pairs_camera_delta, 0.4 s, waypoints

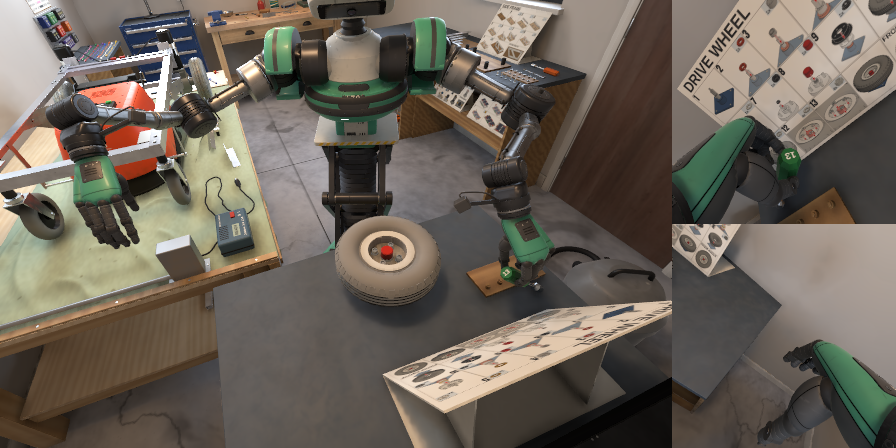R -418 -5 644, 7 72 68, 39 61 -69, 95, tips 15 -8 124, 21 102 126, 4 102 125, -12 103 122, -27 100 104. L 377 108 670, 17 70 69, -29 -63 72, 16, tips 15 -24 124, 15 -66 125, 7 -44 71, -10 -40 63, -21 -39 57. Base. Camera 690, -7 -72 -69

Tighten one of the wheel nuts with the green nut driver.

R: position x=+0 y=+0 z=+0 rotation rx=+0.0 ry=-0.1 rz=+0.1 grip=+1 thumb thumb_x=+0 thumb_y=-1 thumb_z=+0 index index_x=+0 index_y=+1 index_z=-1 middle middle_x=+0 middle_y=+0 middle_z=+0 little little_x=+0 little_y=+1 little_z=-1 | L: position x=+52 y=-39 z=-16 rotation rx=+0.4 ry=+0.0 rz=-0.1 grip=-15 thumb thumb_x=+0 thumb_y=-3 thumb_z=-1 index index_x=+0 index_y=+2 index_z=-1 middle middle_x=+0 middle_y=+0 middle_z=+0 ring ring_x=+0 ring_y=+0 ring_z=+0 little little_x=+0 little_y=+0 little_z=+0 | base forward=+0 left=+0 turn_left=+0.0
